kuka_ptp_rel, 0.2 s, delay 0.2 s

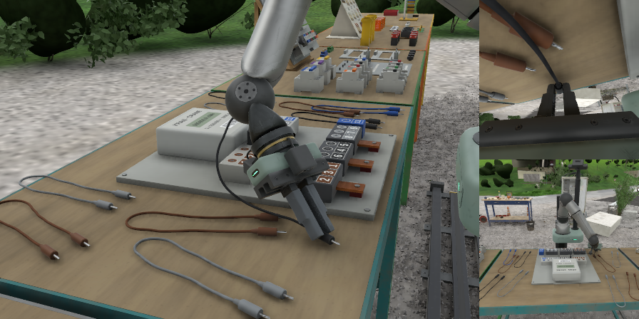R joints 6 52 39 114 10 48 51, 327 279 824, -60 37 -71, -53 -85 1, 12. Torso joints 503. Base. Camera 205 916 1170, 33 -88 -35, -94 -35 -1

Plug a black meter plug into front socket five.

PTP_REL {A1 -4.44, A2 -7.50, A3 -4.23, A4 0.62, A5 -3.36, A6 4.45, A7 12.19}
GRIP(0.1)
SET_torso({t1 -0.9})
